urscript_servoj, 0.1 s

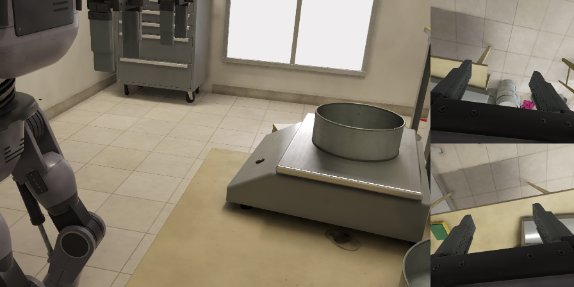R joints 109 51 -92 110 -75 97 -120, 405 -233 268, 2 0 -100, 1 100 0, 94. L joints 100 37 -85 113 -78 97 -103, 378 141 243, 0 0 -100, 0 100 0, 94. Torso joints 368. Camera 703 -916 424, -18 91 -37, 97 22 6
servoj([1.9017, 0.8924, -1.6093, 1.9245, -1.3158, 1.6911, -2.0902]) # right
rq_move(0) # right
servoj([1.7397, 0.6479, -1.4793, 1.9756, -1.3696, 1.6930, -1.7952]) # left
rq_move(0) # left
set_torso([0.368])

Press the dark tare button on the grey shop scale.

servoj([1.8722, 0.8004, -1.6187, 1.8929, -1.3970, 1.6266, -2.0236]) # right
rq_move(109) # right
